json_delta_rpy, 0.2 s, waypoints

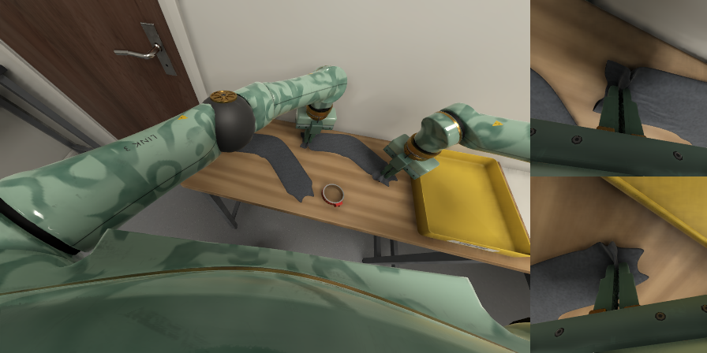R 446 -340 14, 0 0 -100, -81 -59 0, 4. L 551 -91 15, 1 0 -100, 7 -100 0, 3. Base. Camera 139 8 505, 45 6 -89, 13 -99 0

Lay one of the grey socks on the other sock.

{"right": {"position": {"x": 0.4, "y": -0.2, "z": 9.5}, "rotation": {"roll": 0.2, "pitch": 0.1, "yaw": 0.1}, "grip": 0.05}, "left": {"position": {"x": 1.5, "y": -1.1, "z": 9.5}, "rotation": {"roll": 0.0, "pitch": 0.1, "yaw": 0.1}, "grip": 0.00}, "base": {"forward": 0.0, "left": 0.1, "turn_left": 0.0}}
